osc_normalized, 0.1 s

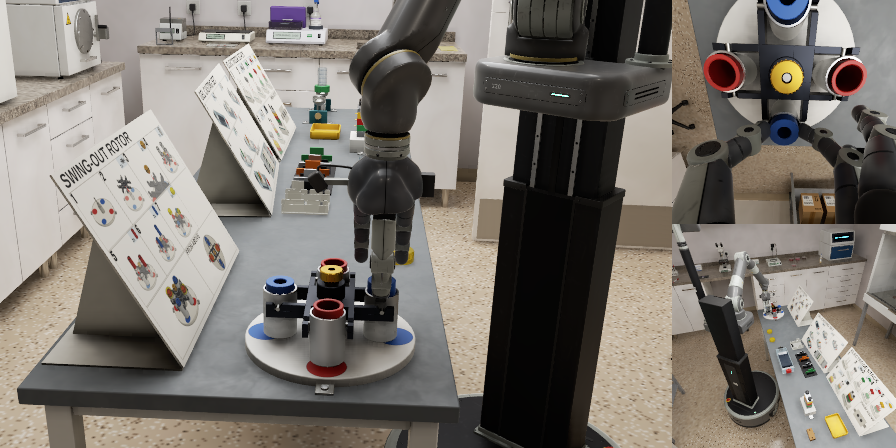R 628 79 104, 0 0 -100, -78 -62 0, 33, tips 0 -29 175, 30 94 176, 0 27 178, -30 95 176. Base. Camera 1376 660 519, -70 -63 -34, -67 74 2

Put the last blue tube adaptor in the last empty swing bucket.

[0.000, 0.000, 0.000, 0.000, 0.000, 0.000, 0.53, 0.000, -0.009, 0.001, 0.000, 0.000, 0.000, 0.000, 0.010, -0.001, 0.000, 0.000, 0.000, 0.000, 0.000, 0.000]
